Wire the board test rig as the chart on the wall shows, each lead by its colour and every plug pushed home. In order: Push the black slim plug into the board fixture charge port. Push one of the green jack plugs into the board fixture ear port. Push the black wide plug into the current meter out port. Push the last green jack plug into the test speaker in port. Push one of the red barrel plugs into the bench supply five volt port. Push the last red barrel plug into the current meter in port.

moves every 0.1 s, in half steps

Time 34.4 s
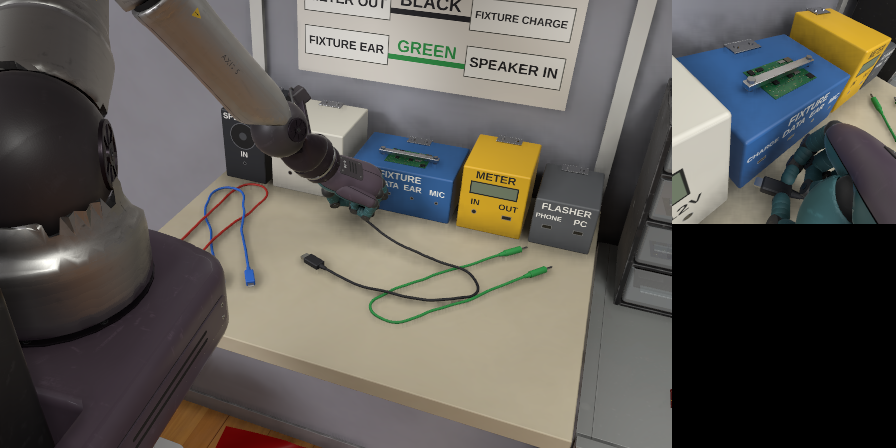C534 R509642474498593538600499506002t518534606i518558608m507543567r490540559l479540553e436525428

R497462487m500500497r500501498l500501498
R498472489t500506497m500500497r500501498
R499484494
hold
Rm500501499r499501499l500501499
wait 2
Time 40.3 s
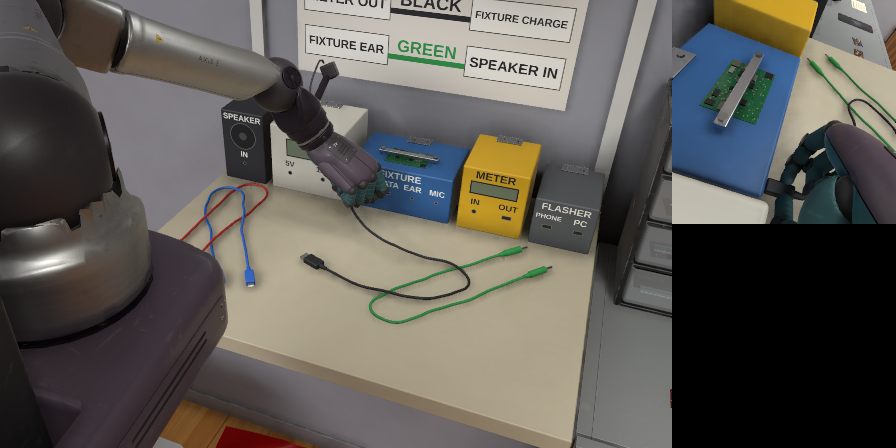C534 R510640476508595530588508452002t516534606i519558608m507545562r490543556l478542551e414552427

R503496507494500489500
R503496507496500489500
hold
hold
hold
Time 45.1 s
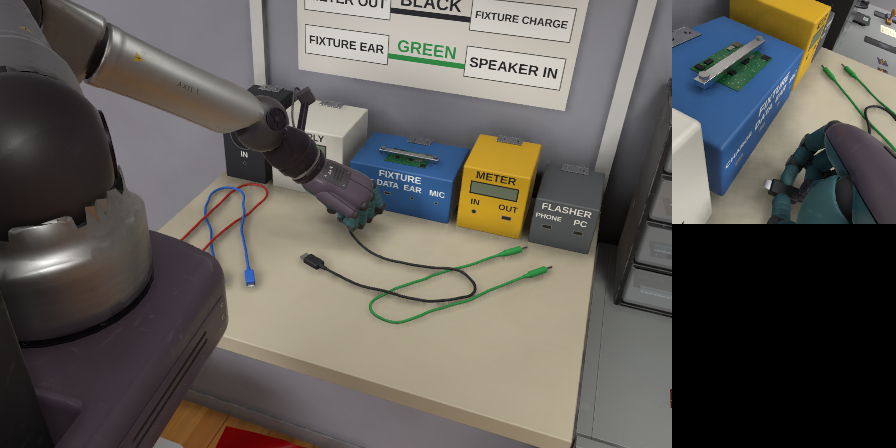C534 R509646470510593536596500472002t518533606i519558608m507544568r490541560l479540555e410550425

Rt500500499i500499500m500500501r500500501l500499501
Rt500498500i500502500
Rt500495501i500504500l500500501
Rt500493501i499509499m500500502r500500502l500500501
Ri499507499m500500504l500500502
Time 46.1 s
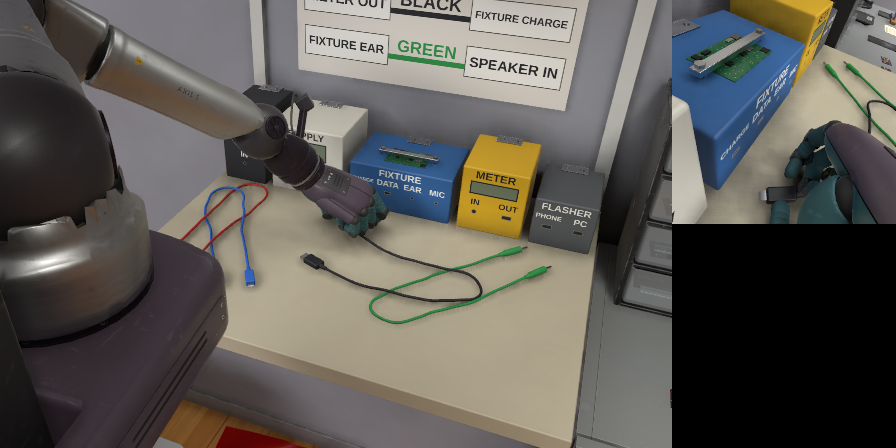C534 R508647469510593536596500473012t517528606i517566608m506543574r490541565l478539559e410550425

R493482468
R494486470
R496492481
hold
hold
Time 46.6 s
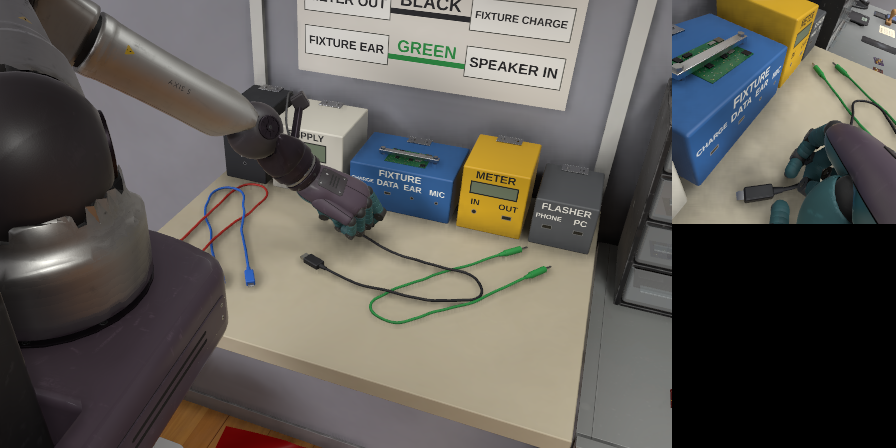C534 R507644465510593536596500473012t517528606i517566608m506543574r490540566l478539559e409545424

hold
R504498499500490500500
R506500499500478500500
R508500500500468500500
R508500500500464500500
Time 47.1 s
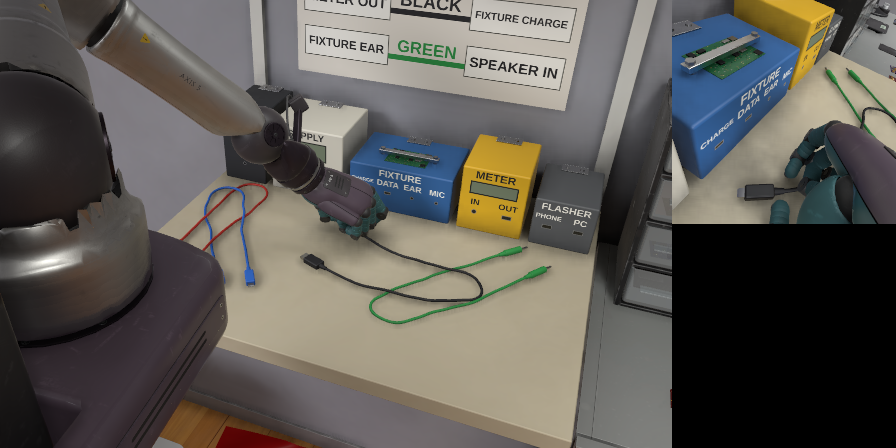C534 R508645465505593537599500485012t517528606i517566608m506543574r490540566l478539559e417537426

R506498501500462500500
R503496503502460500500
R503496503502460500500
R505496503502460500500
R505500503502462500500
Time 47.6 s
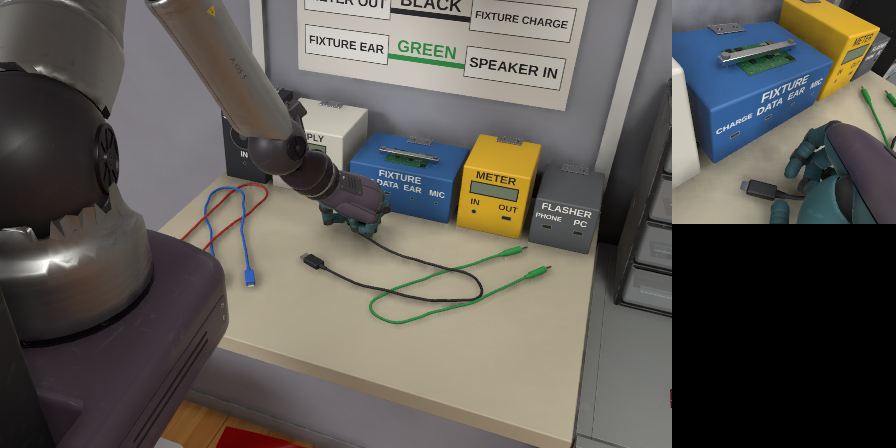C534 R508645466495593537599500513012t517528606i517566608m506543574r490540566l478539559e445520427

R505506503502466500500
R504514501502478500500
R500520498
R500518498
hold
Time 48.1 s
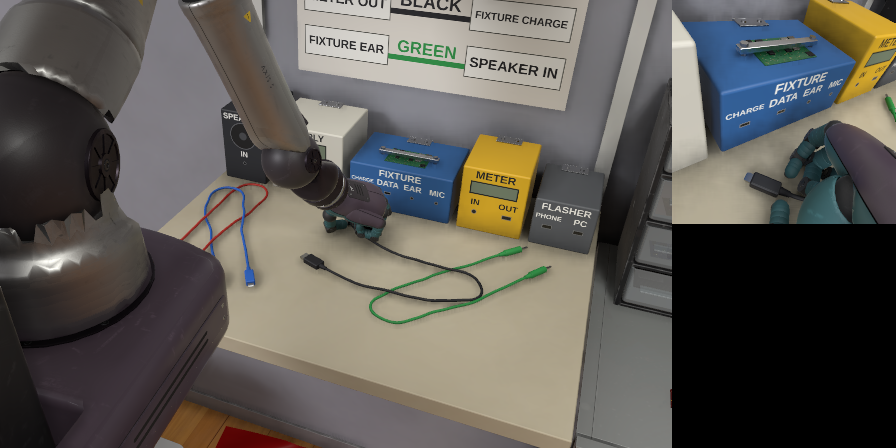C534 R508648466491593537597500526012t517528606i517566608m506543574r490540566l478539559e457519426

hold
R500502498t500504500i501495500
R500502498500500500500
hold
Ri500495500
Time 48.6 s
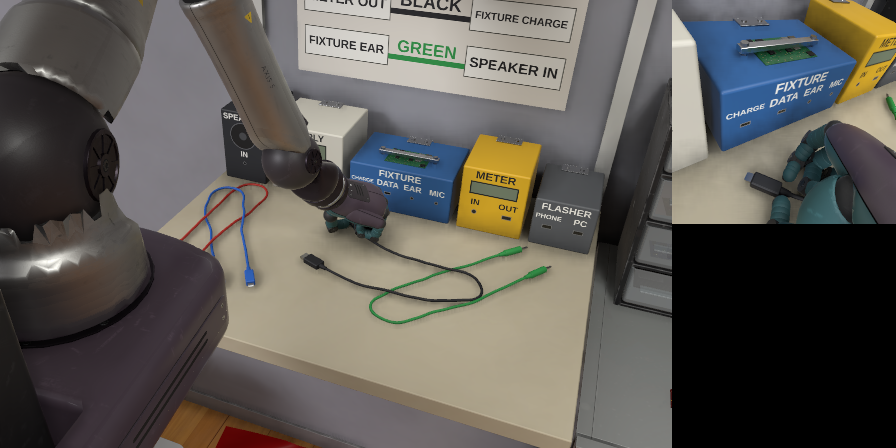C534 R508648466491593537597500526006t518532606i518562607m506543574r490540566l478539559e458519426

Rt500502501
Ri500495501
Rt500503500i501495500
Rt499503500
Rt499504500i500495500
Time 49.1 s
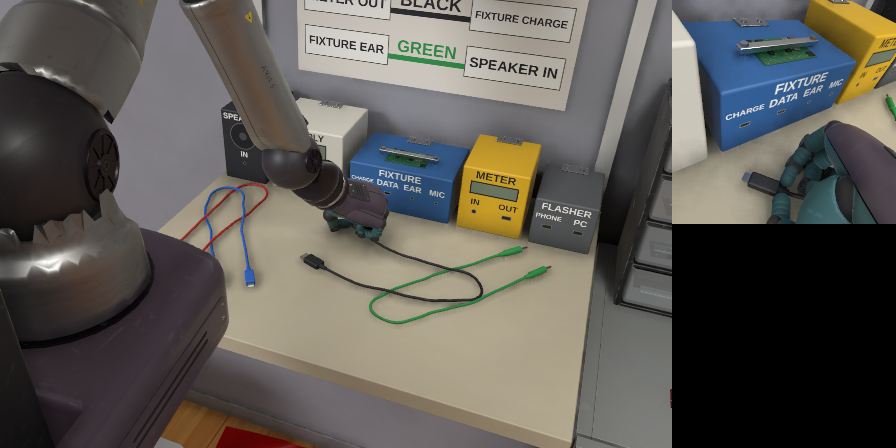C534 R509648466491593537597499526001t518534606i519556608m506543574r490540566l478539559e458519426

Rt499502498i500497498
Rt501508496i502491495m500500497r500500497l501500498
Rt501514492i503486491
Rt502516491i503485490m500500497l501501497
R500496498i502484490m500500497r500500497
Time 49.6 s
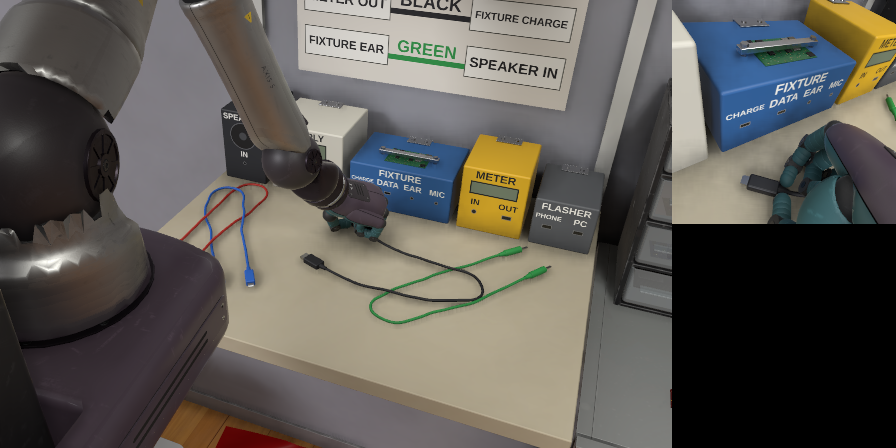C534 R509648466491593537597499526001t518534606i519556608m506543571r491540563l479540557e457519426

R500490498i503484490m500500497l501500498
R500478498m500500497r500500497l500500498
R500466498t501512494i502488492m500500497r500500497l500500498
R501458496t501507497i502492495m500500497l500500498
R501458496m500500497r499501497l500501498
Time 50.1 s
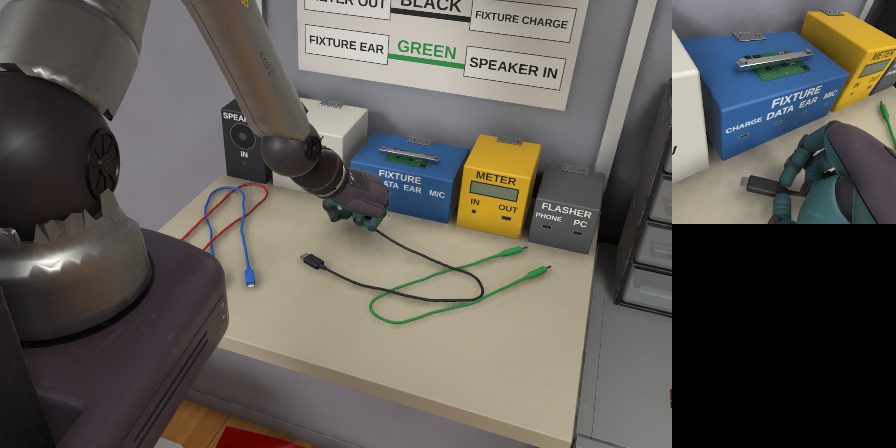C534 R508642466491593537597500526001t517534607i519556609m506544566r491540559l479540554e457515424

R500466498m500500497l500501498
R500476500t501508496l500501498
R500488498
Rm500501499r500501499l500501499
hold
hold
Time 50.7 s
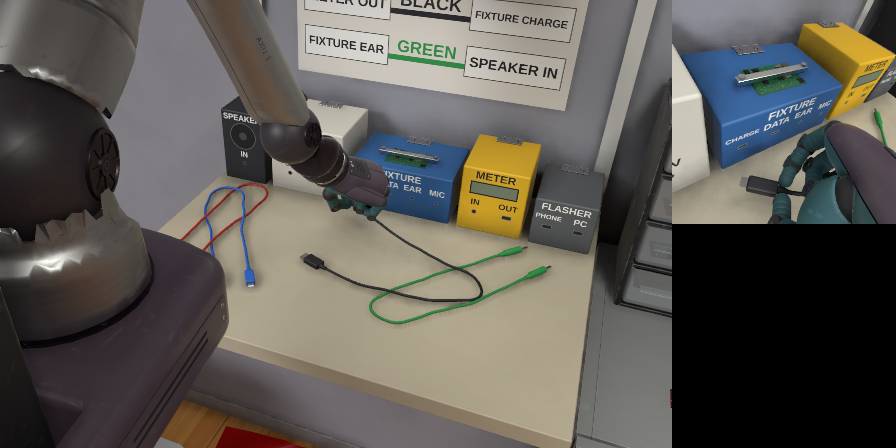C534 R508638466491593537597500526001t518534607i520556609m506544563r490542557l478542551e456511422

R500500498500508500500m500501499r500501499
R498500498500518500500
R496502499498530502500
R496502499498538502500
R496502501498542500500r500501500
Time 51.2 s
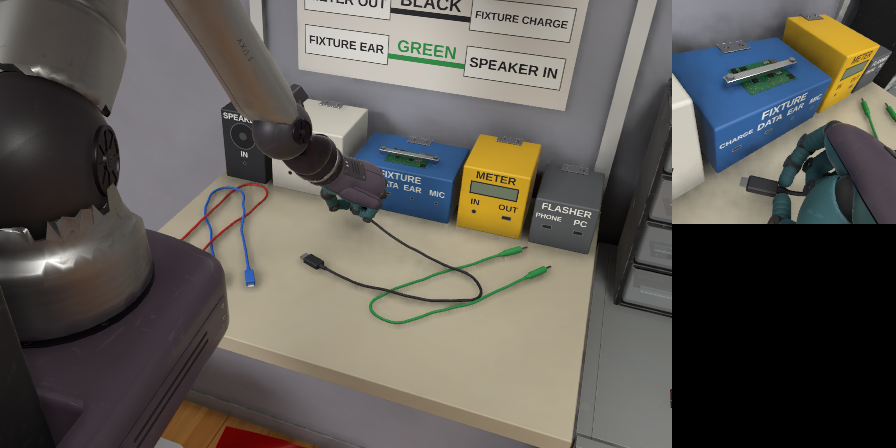C534 R508639466495593537599501512002t518534607i520556609m506545563r490542556l478542551e445515424

R496502501498544500500t502510494i501490493
R494500501500544500500t502512494i502488492
R493498505500544500500t502513493i502487491
R493498505500542500500t501512494i502489493
R495498505500542500500t501512494i502490494
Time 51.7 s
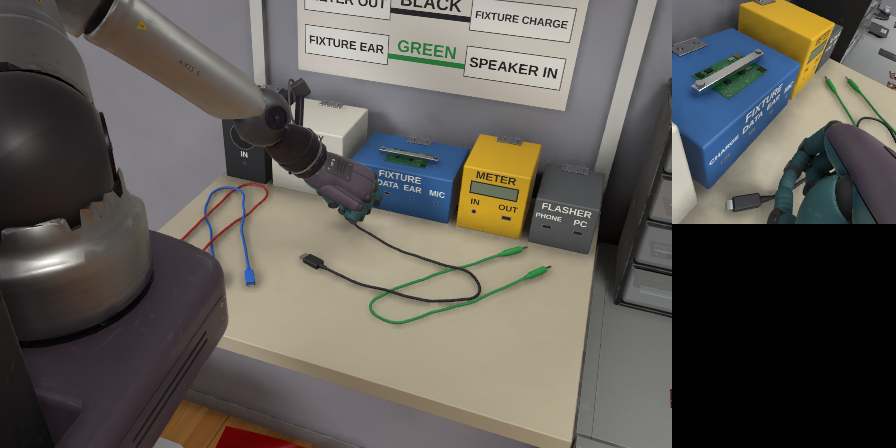C534 R508640467506593536598501480000t519539604i520550605m506545562r490543556l478542551e413537424

R497498503500538500500t499501502i500501502m500498512r500497510l501497508
R500500500500526500500t499502502i499501502
R500500498t499503502m500499510
Rt500502499i500497499
Rt501507495i502492495m500500498r500501498l500501498
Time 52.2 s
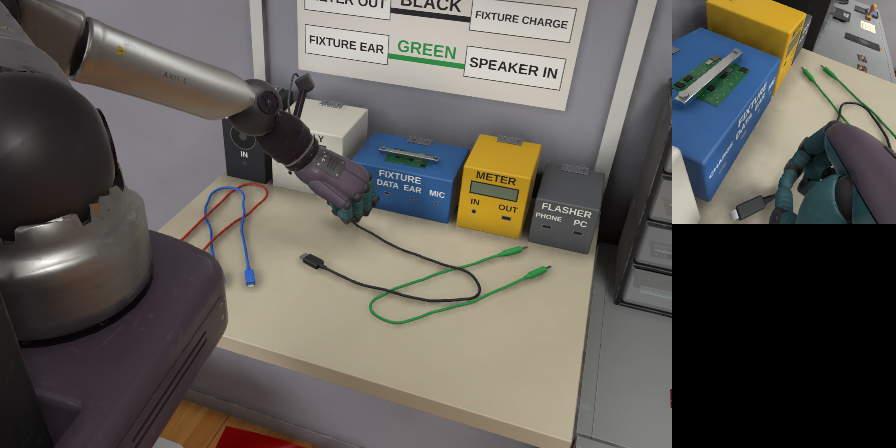C534 R507639467512593534593501463000t517540607i519552608m506543574r490540566l479539559e405551422

Rt501503497i501495497r500500498l501500498
R502500498500494500500t500501499i500499499r500500498
R502502500500484500500t500495501i499507500m500500501r500499500l500500501
R503502503502476500500t500489501i498514501m500500502r500500502l500500502
R503504503502470500500t500489501i498514500
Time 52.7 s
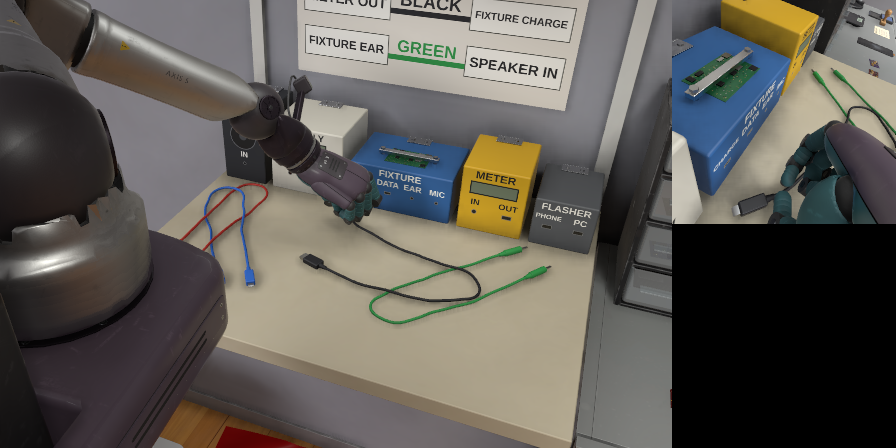C534 R507640468509593535596501472003t518534607i518560608m506543573r490540565l479539559e407547423

R503504503500468500500t500491501
R501504504500468498500t500496500l500500501
R501504504500468498500t500499499i500501500
R501504504502468500500
R503504505502468500500i500499500
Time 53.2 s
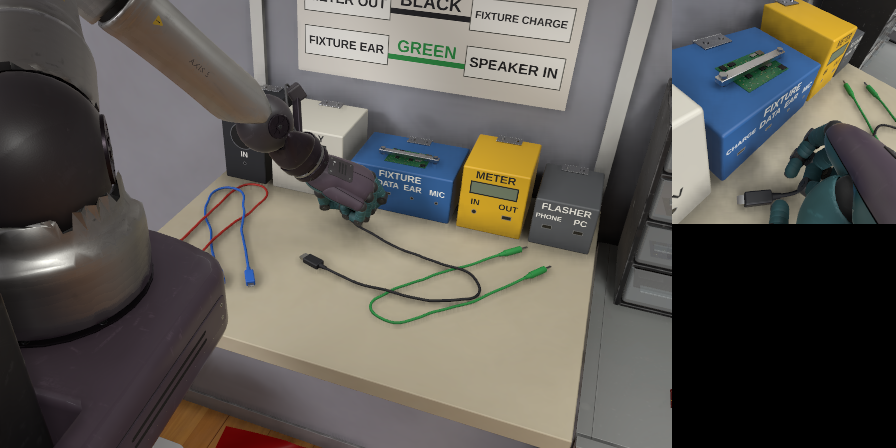C534 R507641469501593536600501495012t518528606i517566607m506543574r490540566l479539560e423529426

R503502505502468500500
R503502507502468500500
R501502506502466500500
R503504507502466500500
R503504507502468500500
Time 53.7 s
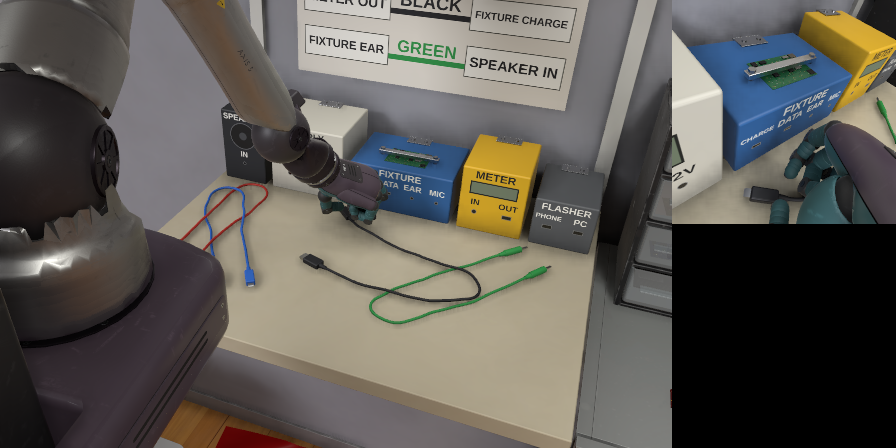C534 R507642471493593536598500519011t518528606i517565607m506543574r490540566l479539560e449517425

R500508508502472500500
R499516506502476500500
R499524506502482500500
R499530504
R500524500
